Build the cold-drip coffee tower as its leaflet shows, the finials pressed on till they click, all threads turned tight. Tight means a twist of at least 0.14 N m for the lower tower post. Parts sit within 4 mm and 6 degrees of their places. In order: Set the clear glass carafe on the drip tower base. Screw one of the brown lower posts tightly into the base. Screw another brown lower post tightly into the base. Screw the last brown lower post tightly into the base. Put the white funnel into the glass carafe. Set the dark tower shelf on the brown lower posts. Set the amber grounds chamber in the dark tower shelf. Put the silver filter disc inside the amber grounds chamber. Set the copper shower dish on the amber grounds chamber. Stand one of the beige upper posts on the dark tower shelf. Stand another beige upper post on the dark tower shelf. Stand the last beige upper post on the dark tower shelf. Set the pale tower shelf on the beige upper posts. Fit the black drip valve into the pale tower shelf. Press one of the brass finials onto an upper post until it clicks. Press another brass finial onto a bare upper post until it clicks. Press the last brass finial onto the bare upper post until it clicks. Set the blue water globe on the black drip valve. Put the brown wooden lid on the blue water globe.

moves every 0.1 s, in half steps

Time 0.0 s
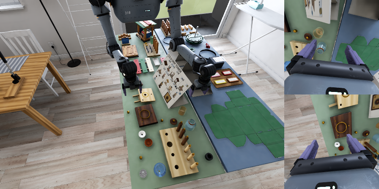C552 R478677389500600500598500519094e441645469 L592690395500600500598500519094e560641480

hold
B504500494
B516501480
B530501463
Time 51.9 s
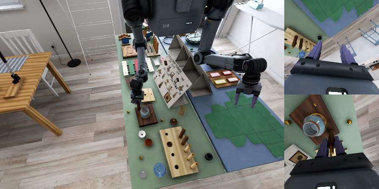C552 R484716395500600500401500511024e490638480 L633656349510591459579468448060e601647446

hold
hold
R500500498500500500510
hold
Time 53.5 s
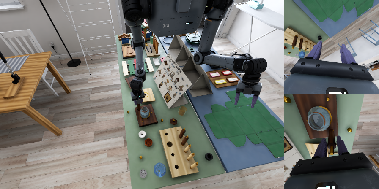C552 R484716395500600500409500458034e487638482 L633656348510591459579468448060e601647446

R500500500500394498500
R500500500500394500500
R500500500500394500500
R500500500500394498500
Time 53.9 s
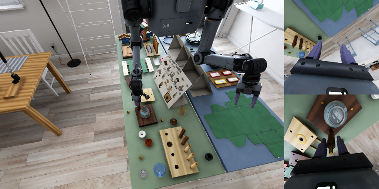C552 R484716395500600500470500405034e483637483 L633656348510591459579468448060e601647446

R500500500500394498500
R500500500500396500500
R500500500500396500500e471506488
R502500500500394500500
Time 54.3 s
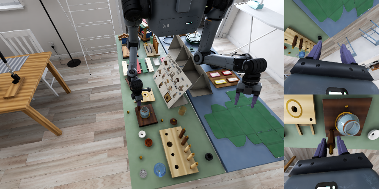C552 R484716395500600500549500413034e477638481 L633656348510591459579468448060e601647446

R500500500500394500500
R500500500502394498500
R500500500502394500500
R502500500500394500500e451506469
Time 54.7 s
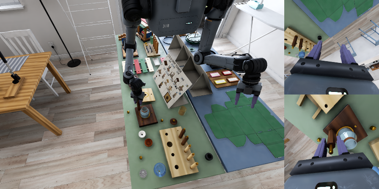C552 R484716395500600500597500478034e470639477 L634656348510591459579468448060e601647446

R498500498500394500500
R500502498500394500500e431498455
R502502500502394500500e415492444
R498500500502394500500
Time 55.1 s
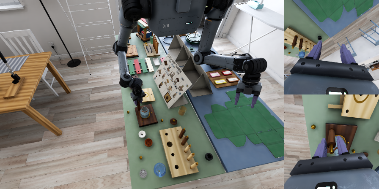C552 R484716395499600499582501557034e453638467 L633656348510591459579468448060e601647446

R500500500502394500500
R502502502502396500500
R500500500500396498500
R498500500500394498500
